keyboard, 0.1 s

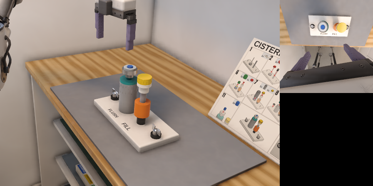R -51 306 884, 0 100 0, 73 0 -69, 110. Base. Camera 595, 3 47 88, 100 -7 0

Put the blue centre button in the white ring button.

esc
